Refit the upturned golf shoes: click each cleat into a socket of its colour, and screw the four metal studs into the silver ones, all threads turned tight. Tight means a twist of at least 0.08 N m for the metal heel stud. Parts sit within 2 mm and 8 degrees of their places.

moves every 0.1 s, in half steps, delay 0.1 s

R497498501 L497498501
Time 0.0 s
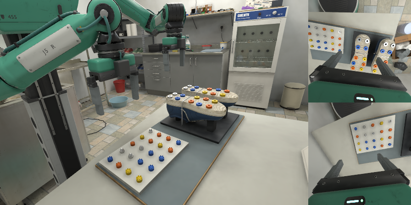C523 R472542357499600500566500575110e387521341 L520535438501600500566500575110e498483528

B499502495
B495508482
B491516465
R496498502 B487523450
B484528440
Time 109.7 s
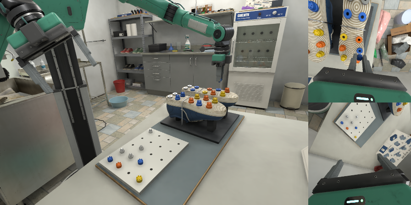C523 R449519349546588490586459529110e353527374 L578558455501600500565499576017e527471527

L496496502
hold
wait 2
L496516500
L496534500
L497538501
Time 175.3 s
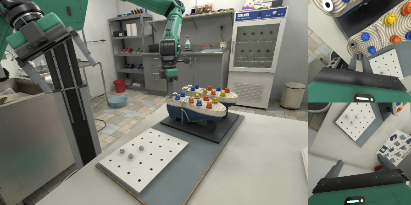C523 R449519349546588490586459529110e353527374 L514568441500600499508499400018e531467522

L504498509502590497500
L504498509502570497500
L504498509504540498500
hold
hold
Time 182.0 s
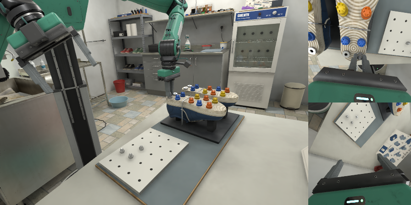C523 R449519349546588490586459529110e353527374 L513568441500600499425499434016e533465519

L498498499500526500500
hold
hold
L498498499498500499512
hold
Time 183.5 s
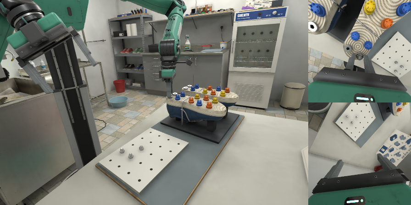C523 R449519349546588490586459529110e353527374 L514568441500600499482499402028e532467521

L498498499500394500500
L497498501502394501500e480528514
L497498501502394501500
L497498501500394500500
L497498501501394498500
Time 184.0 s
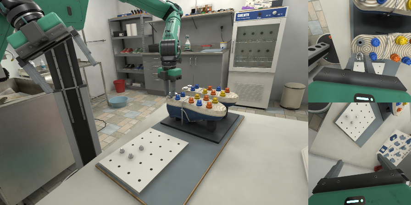C523 R449519349546588490586459529110e353526374 L514568441500600499572500431028e528472524

L497498501500394500500e468540518
L497498501500394500500
L497498501500394500500
L497498501500394500500
L497498501500396500500e441562516
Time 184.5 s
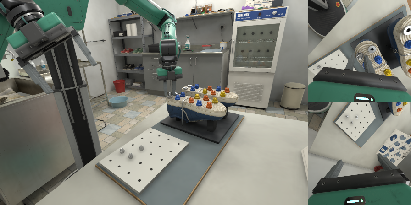C523 R449519349546588490586459529110e353527374 L514568441500600499597500524028e519482529

L497498501500396500500
L497500501502394501500
L497498501502394501500
L498498499500394500500
L497498501500396500500
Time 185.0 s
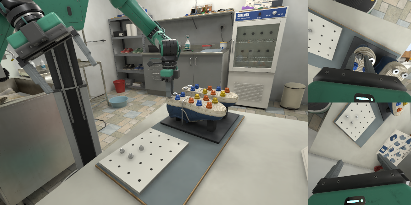C523 R449519349546588490586459529110e353527374 L514568442500600499533501594028e502499532

L497498501500394500500
L497498501502394501500
L497498501502394501500
L497500501500398500500
L497500501500412500500
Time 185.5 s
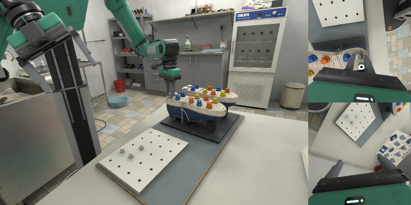C523 R449519349546588490586459529110e353527374 L515568442500600499448501585028e480516528

L497498501503432499500
L497498501503462499500
L497498501500488500500
L499498502
hold
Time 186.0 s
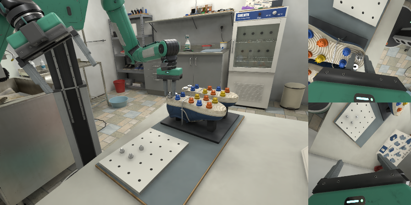C523 R449519349546588490586459529110e353527374 L514568442500600499412500548028e467524521

L497498501501500498472
hold
hold
hold
L497498501500504500500
L497498501498528499500
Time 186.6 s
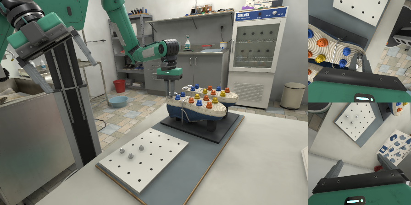C523 R449519349546588490586459529110e353527374 L514568442500600500412500548016e467524521

L499498502498556499500e549470530
L499498502498582499500
L499498502498600499500
L497498501499608497500e594436534
L497498501499610497500
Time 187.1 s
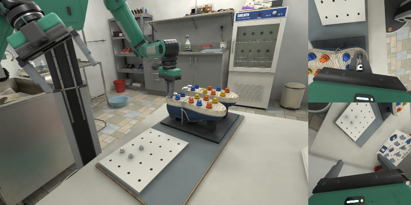C523 R449519349546588490586459529110e353527374 L514568442500600499453501588016e480515528

L497498501499612497500
L497498501499612497500
L497498501499608497500
L497498501500608500500
L497498501500612500500
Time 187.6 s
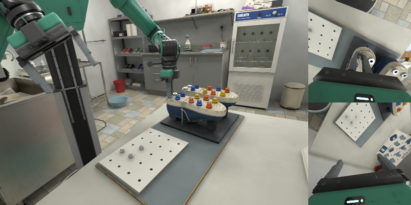C523 R449519349546588490586459529110e353527374 L514568442500600499551501586016e504497533

L497498501499610497500
L497498501498608499500
L497498501498610499500
L497498501501610498500
L497498501501610498500
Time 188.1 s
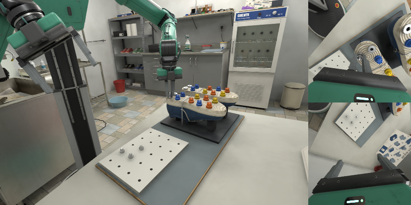C523 R449519349546588490586459529110e353527374 L514568442500600499600500501016e521480528

L497498501498610499500
L497498501500610500500
L497498501500608500500
L497498501498608499500
L497498501498610499500
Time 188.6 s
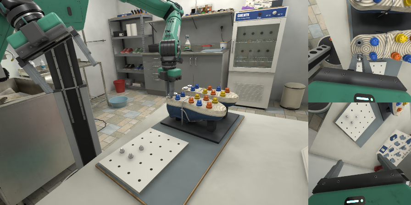C523 R449519349546588490586459529110e353527374 L514568441500600499552500415016e529471523

L497498501500612500500
L497498501500610500500
L497498501500610500500
L497498501500612500500
L497498501500608500500
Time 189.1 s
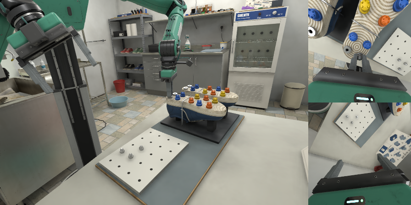C523 R449519349546588490586459529110e353527374 L514568441500600500454500411016e533466519

L497498501500592500500
L497498501500574500500
L497498501500566500500
L497498501500558500500
L497498501500538500500
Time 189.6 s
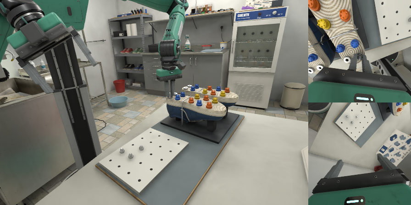C523 R449519349546588490586459529110e353527374 L514568441500600500406500465016e534464518

hold
hold
hold
L497498501498502499515
hold
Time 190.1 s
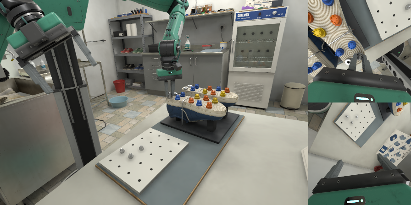C523 R449519349546588490586459529110e353527374 L514568441500600500401500486017e534464517

L497498501500502500500
hold
L499498502500488500500
L499496502500462500500
L496496502500436500500
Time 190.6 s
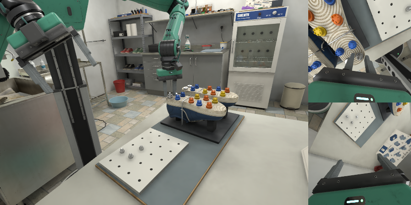C523 R449519349546588490586459529110e353527374 L514568441500600499401500483032e534464517

L495498501500414500500e492512509
L497498501500402500500
L497496501500398500500
L497496501500398500500
L497496501500396500500
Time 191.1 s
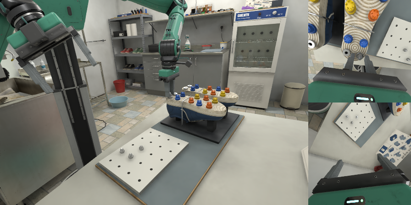C523 R449519349546588490586459529110e353527374 L514568441500600499442499419032e533465519

L497498501501396498500e487522511
L497498501501398498500
L497498501500398500500
L497496501500396500500
L497496501500408500500
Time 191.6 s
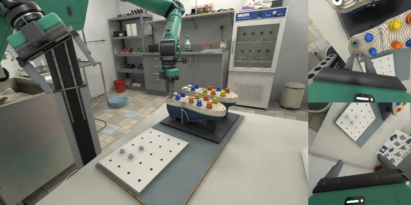C523 R449519349546588490586459529110e353527374 L514568441500600499542499409032e530469522

L497498501500424500500
L497494501500442500500e487516511
L497486501500458500500
L494474499500466500500
L491464492501468498500
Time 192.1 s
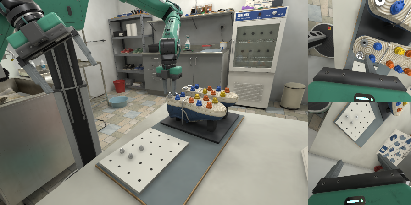C523 R450519349546588490586459529110e353526374 L514566441500600499584500445032e527472525

L481464474501464498500
L466476451500462500500
L457494436500462500500
L454510430500464500500
L454524430500464500500
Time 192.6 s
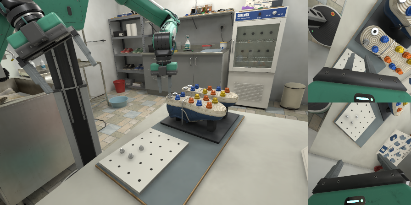C523 R449519349546588490586459529110e353526374 L507561430500600499598500480032e523484521

L455534432500462500500
L457544436500462500500
L458548439500462500500
L459550440498462499500
L459550440498462499500
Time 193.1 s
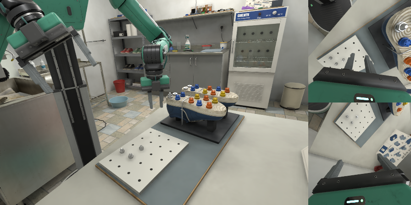C523 R449519349546588490586459529110e353526374 L496572412500600500599500515032e510509505

L460550438500462500500
L459550440500462500500
L459550440498462499500
L461548441498462499500
L463542445500462500500
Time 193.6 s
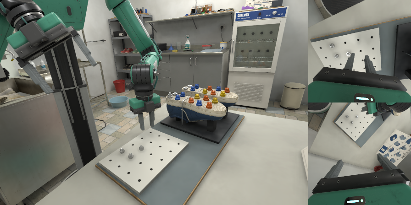C523 R449519349546588490586459529110e353526374 L485586396500600500587500550032e493525490

L470538453500462500500
L476528467498464499500
L485516479498468499500
L490508489500478500500
hold
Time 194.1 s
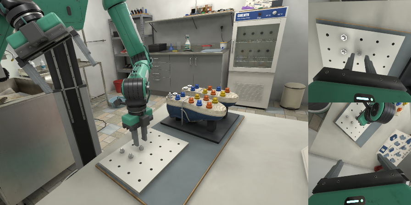C523 R449519349546588490586459529110e353526374 L479595386500600500566500575032e480531479

hold
hold
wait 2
L499500502
hold
hold
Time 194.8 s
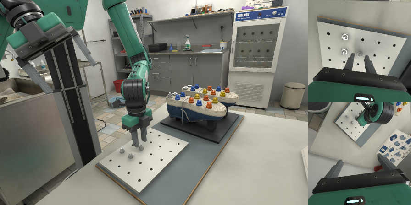C523 R449519349546588490586459529110e353526374 L479595386500600500565500576032e479532478

hold
L501514503
L501528503499498497500
L499530502
L497522501500500500500
L499510502
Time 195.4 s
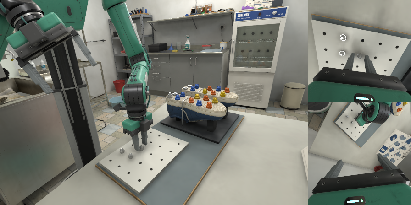C523 R449519349546588490586459529110e353526374 L479600386501600500565500576032e478532478

hold
hold
hold
L500498500500500500468
hold
hold
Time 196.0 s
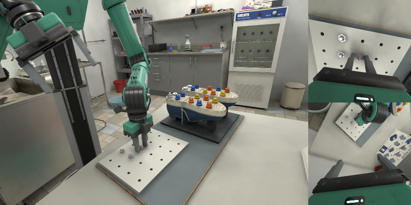C523 R449519349546588490586459529110e353526374 L480601386500600500565500576032e478532477

hold
L497492501500494500500
L497480501500486500500
L500460507500476500500
L507436516500468500500
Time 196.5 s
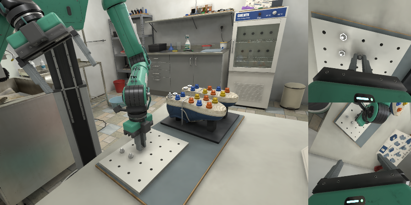C523 R449519349546588490586459529110e353526374 L480600386500600500561500579016e477532477

L518424532500464500500
L533424553500464500500
L542428570500464500500
L546432575501462498500
L546434575503462499500
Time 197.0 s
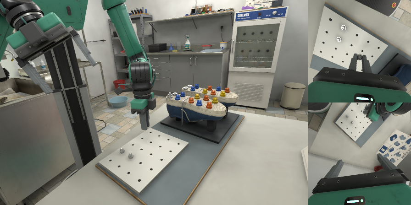C523 R449519349546588490586458529110e353526374 L486581396500600499532501595016e476532488

L546434575502464501500
L545436577500464500500
L546438578500462500500
L550446580502462501500
L552456583502464501500
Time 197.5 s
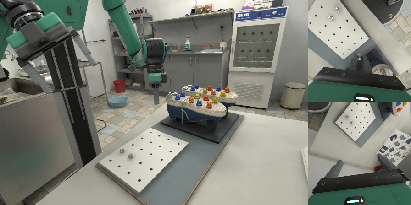C523 R449519349546588490586458529110e353526374 L499564416500600499498501600016e474529503

L554472587501464498500
L555486590501462498500
L554494587500462500500
L548498579500464500500
L539500563500466500500
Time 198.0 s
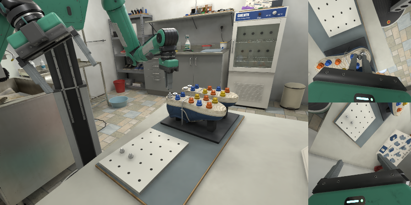C523 R449519349546588490586459529110e353526374 L513557438500600499467501594016e469525517

L524500541503472499500e494494517
L513498522503482499500e508492514
L504498509501492498500e508494510
hold
hold
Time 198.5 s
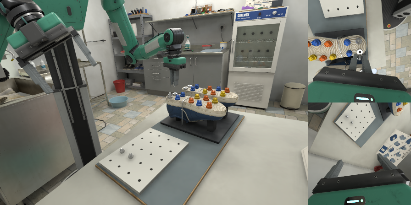C523 R449519349546588490586459529110e353527374 L521557450500600500445500583016e467524521

hold
hold
L501516505500498500500
L505534508
L503538507
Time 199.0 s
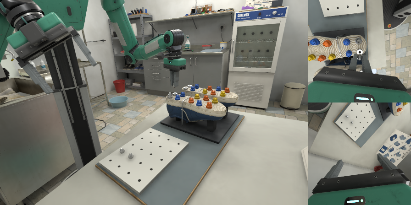C523 R449519349546588490586459529110e353527374 L522560451500600500444500583016e466524522

L499532502
L497522501
L497514501
L497510501
L497506501500504500500
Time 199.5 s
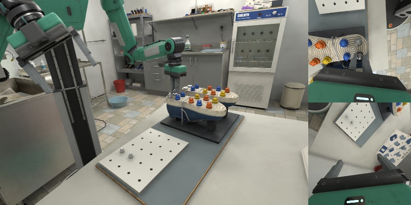C523 R449519349546588490586459529110e353527374 L522567451501600500444500583016e464524522

L497504501500526500500
L497504501498552499500
L497504501498580499500
L497504501500598500500e577444550
L497502501501606498500
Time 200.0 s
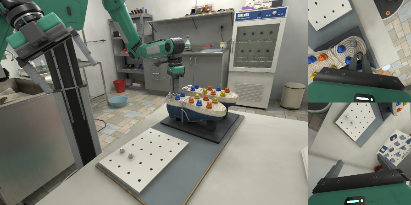C523 R449519349546588490586458529110e353527374 L522567451501600499486501599016e471519528

L497502501501606498500
L496502502501606498500
L496502502500606500500
L496502502500610500500
L496502502501608498500
